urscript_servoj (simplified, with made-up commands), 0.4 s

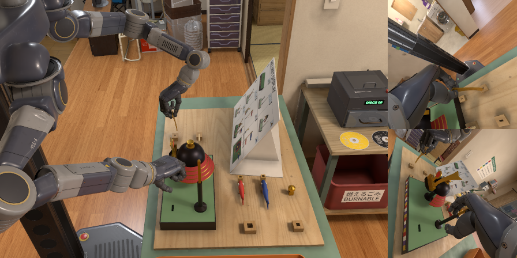R joints 93 84 -137 121 -29 -7 77, 366 -232 191, 33 6 -94, 70 66 28, 32, tips 15 23 124, 24 70 125, 6 70 125, -10 41 66, -21 39 60. L joints 28 72 -97 69 103 -100 -145, 413 134 170, 1 -17 -99, 100 -10 2, 0, tips 15 -37 125, 24 -50 126, 6 -51 126, -10 -41 60, -21 -40 55. Torso joints 715. Base. Camera 310 -951 975, 13 77 -63, 98 -19 -3
right: servoj([1.6301, 1.4712, -2.3986, 2.1141, -0.5132, -0.1226, 1.3517])
right: rq_move(170)
right: set_thumb([0.015, 0.023, 0.124])
right: set_index([0.024, 0.070, 0.125])
right: set_middle([0.006, 0.070, 0.125])
right: set_ring([-0.010, 0.041, 0.066])
right: set_little([-0.021, 0.039, 0.060])
left: servoj([0.4890, 1.2499, -1.7015, 1.2067, 1.8030, -1.7501, -2.5394])
left: rq_move(255)
left: set_thumb([0.015, -0.037, 0.125])
left: set_index([0.024, -0.050, 0.126])
left: set_middle([0.006, -0.051, 0.126])
left: set_ring([-0.010, -0.041, 0.060])
left: set_little([-0.021, -0.040, 0.055])
set_torso([0.715])
set_base([0.000, 0.000, 0.0000])

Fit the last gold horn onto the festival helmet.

right: servoj([1.6291, 1.4731, -2.3982, 2.1153, -0.5121, -0.1235, 1.3525])
right: rq_move(169)
right: set_index([0.024, 0.071, 0.125])
left: servoj([0.6344, 1.3132, -1.6449, 1.4209, 1.8410, -1.6445, -2.2150])
left: rq_move(254)
left: set_thumb([0.016, -0.045, 0.122])
left: set_index([0.023, -0.047, 0.125])
left: set_middle([0.006, -0.048, 0.124])
left: set_little([-0.021, -0.041, 0.055])
